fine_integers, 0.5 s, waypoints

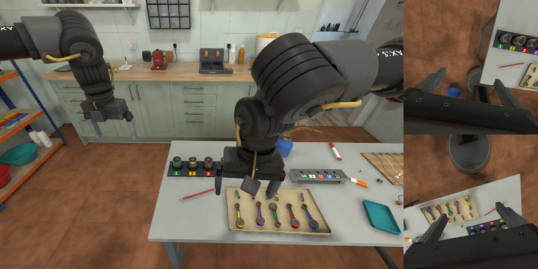R 380 -72 1097, 0 0 -100, 0 100 0, 110. L 545 323 1113, 0 0 -100, 0 -100 0, 110. Base. Camera 136 8 1450, 79 7 -61, 8 -100 0
37958,-7192,109712,-6,-31413,11,11000,54482,32296,111350,31408,6,-11,11000,0,0,0

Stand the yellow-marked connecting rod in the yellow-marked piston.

38008,-7280,108149,-4,-31414,2,11000,54551,32283,109798,31413,6,-13,11000,0,0,0
